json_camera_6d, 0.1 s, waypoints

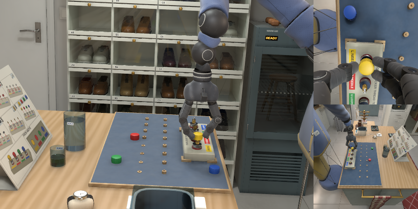R 138 91 1499, -3 96 29, -100 -4 2, 25, tips 0 -25 177, 15 22 178, -15 23 178. Camera 610, 4 -96 -29
{"arm": {"position": [0.138, 0.091, 1.499], "rotation": [-0.032, 0.292, -0.956, -0.999, -0.042, 0.021], "gripper": 0.025, "thumb": [0.000, -0.025, 0.177], "index": [0.015, 0.022, 0.178], "middle": [-0.015, 0.023, 0.178]}}

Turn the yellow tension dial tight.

{"arm": {"position": [0.138, 0.091, 1.499], "rotation": [-0.280, 0.271, -0.921, -0.959, -0.119, 0.257], "gripper": 0.023, "thumb": [0.000, -0.021, 0.175], "index": [0.015, 0.021, 0.178], "middle": [-0.015, 0.021, 0.178]}}
